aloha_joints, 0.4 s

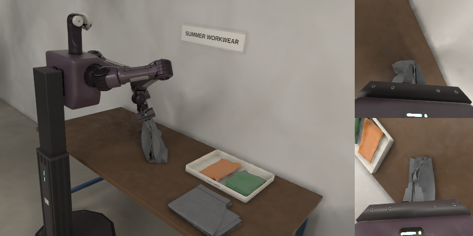R joints 111 45 -134 130 -70 -27 -61, 396 -255 1005, 31 -25 -92, -72 57 -39, 5. L joints 88 19 -104 76 -57 -18 19, 634 47 1006, 43 -8 -90, 72 -57 39, 7. Torso joints 854. Base. Camera -808 -1480 1757, 71 60 -36, 67 -74 8
[1.538, 0.331, -1.820, 1.335, -0.995, -0.306, 0.339, 0.06, 1.936, 0.787, -2.333, 2.274, -1.225, -0.470, -1.058, 0.04, 0.854, 0.000, 0.000, 0.000]

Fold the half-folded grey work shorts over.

[1.486, 0.451, -1.855, 1.488, -0.914, -0.392, 0.340, 0.06, 1.797, 0.637, -2.336, 2.288, -1.243, -0.588, -0.855, 0.06, 0.854, 0.000, 0.000, 0.000]
